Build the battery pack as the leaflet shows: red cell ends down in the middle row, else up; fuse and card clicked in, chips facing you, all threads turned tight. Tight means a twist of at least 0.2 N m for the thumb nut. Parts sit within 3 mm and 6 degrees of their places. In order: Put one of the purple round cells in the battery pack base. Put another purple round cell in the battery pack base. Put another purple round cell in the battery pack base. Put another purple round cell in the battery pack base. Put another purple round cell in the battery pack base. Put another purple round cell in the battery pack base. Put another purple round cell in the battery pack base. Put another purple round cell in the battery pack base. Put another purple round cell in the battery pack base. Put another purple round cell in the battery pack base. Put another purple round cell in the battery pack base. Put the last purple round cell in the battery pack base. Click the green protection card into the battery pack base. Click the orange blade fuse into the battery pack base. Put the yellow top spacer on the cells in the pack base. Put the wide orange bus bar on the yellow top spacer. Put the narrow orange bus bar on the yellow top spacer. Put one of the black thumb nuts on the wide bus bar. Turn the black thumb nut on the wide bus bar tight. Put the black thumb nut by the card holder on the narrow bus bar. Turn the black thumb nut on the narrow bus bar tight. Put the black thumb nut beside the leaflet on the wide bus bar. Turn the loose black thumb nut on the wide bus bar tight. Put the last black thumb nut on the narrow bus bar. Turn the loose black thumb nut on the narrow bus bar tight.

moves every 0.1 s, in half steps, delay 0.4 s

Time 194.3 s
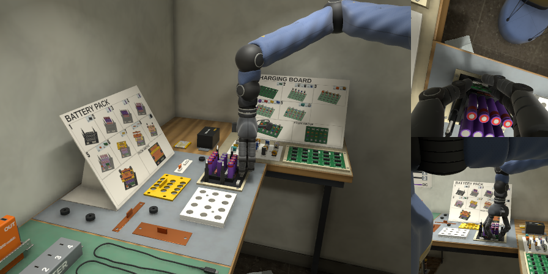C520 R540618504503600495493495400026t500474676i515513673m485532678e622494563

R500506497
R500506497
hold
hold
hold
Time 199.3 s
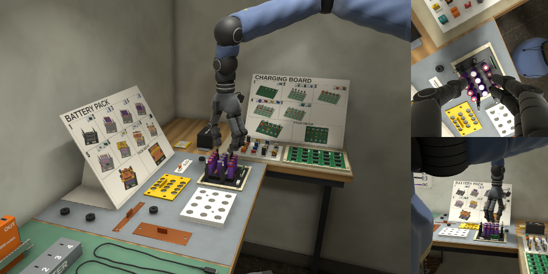C520 R521598506505600499569496428049t500463677i515534678m485535678e607476555

R455506501500438503500e465514486
R456506503500440503500e469510487
R455504504500438503500e467500483
R453504503500438503500e467496480
R453504503500440503500
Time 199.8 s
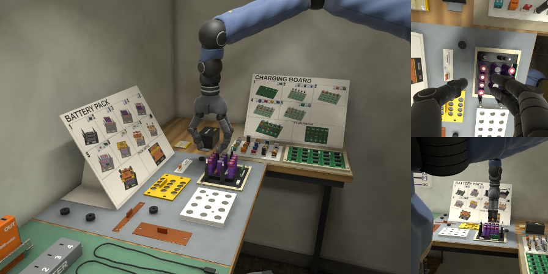C520 R506600507503600501598497482049t500463677i515534678m485535678e595475549

R455504501500440503500
R456506503500440503500
R459514502499444502500
R465524502499452502500e467524486
R476528501500468503500e477532494
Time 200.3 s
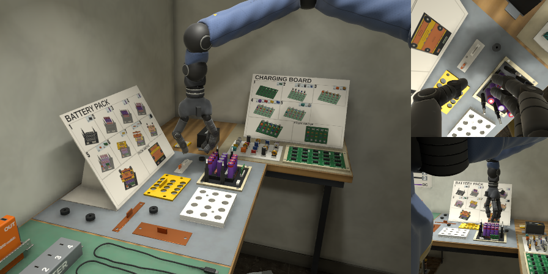C520 R494602509501600501593498538049t500463677i515534678m485535678e586473543

R489526501500484503500e486538501
R497516497
R501504498502498501500
hold
R501496496500500500500
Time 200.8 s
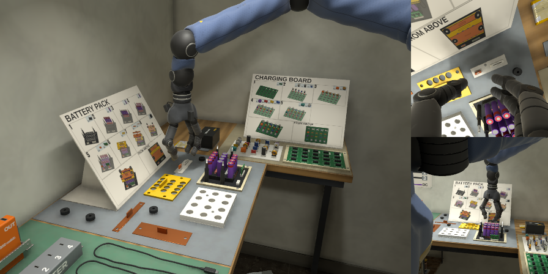C520 R484609510500600500569500572049t500463677i515534678m485535678e579478540

hold
hold
hold
R501508498t500507500i500495500m500494500
R501520496t500513500i500488500m500488500
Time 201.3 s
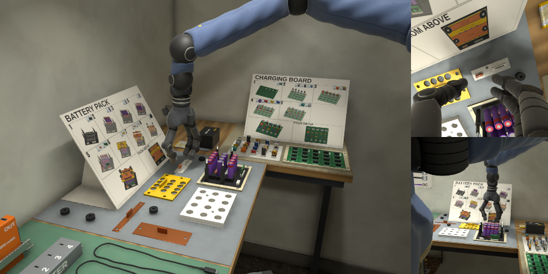C520 R484610510500600500568500573049t500463677i515534678m485535678e579479540

R501530496m500488500
R500532497t500506498i500496499m500496499
R500524497t500502500i500498500m500497500
R501516498t500505498i500497499m500496499
R501506498t500511497i500491498m500491498
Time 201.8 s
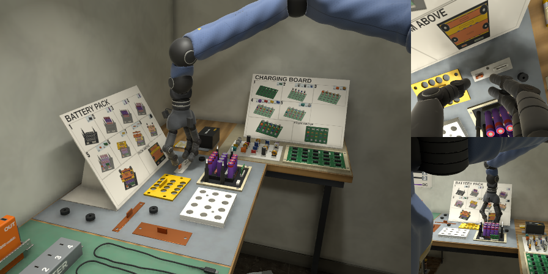C520 R484615510500600500568500573029t500474677i515525678m485526678e578481540

Rt500501500i500499500m500499500
Rt500503499i500497499m500497499
Rt500493502i500503501m500503501
Rt500495501i500502501
Rt500501501i500499501m500499501
